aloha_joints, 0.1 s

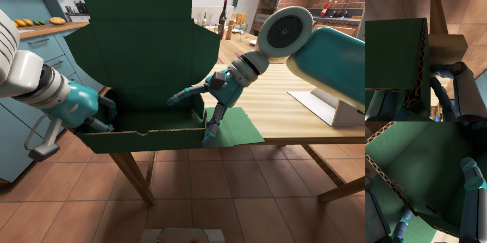R joints 35 26 -40 102 68 -76 51, 402 -29 808, -4 64 -77, 100 6 0, 126, tips 0 -98 106, 72 0 123, 0 98 107, -40 0 122. L joints 36 49 -56 132 31 -91 31, 383 196 803, 44 -4 -90, -63 70 -34, 20, tips 0 17 121, 17 0 121, 0 -17 121, -16 0 121. Torso joints 415. Base. Head 0 43. Camera 160 0 1012, 73 0 -68, 0 -100 0
[0.623, 0.850, -0.978, 2.309, 0.534, -1.592, 0.549, 0.16, 0.000, 0.017, 0.121, 0.017, 0.000, 0.121, 0.000, -0.017, 0.121, -0.016, 0.000, 0.121, 0.616, 0.457, -0.690, 1.788, 1.185, -1.327, 0.897, 1.00, 0.000, -0.098, 0.106, 0.072, 0.000, 0.123, 0.000, 0.098, 0.107, -0.040, 0.000, 0.122, 0.415, 0.000, 0.000, 0.000, 0.001, 0.750]

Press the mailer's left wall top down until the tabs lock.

[0.623, 0.850, -0.978, 2.309, 0.534, -1.591, 0.548, 0.16, 0.000, 0.017, 0.121, 0.015, 0.000, 0.121, 0.000, -0.016, 0.121, -0.015, 0.000, 0.121, 0.616, 0.457, -0.690, 1.788, 1.185, -1.327, 0.896, 1.00, 0.000, -0.087, 0.116, 0.072, 0.000, 0.123, 0.000, 0.090, 0.113, -0.048, 0.000, 0.123, 0.415, 0.000, 0.000, 0.000, 0.000, 0.749]
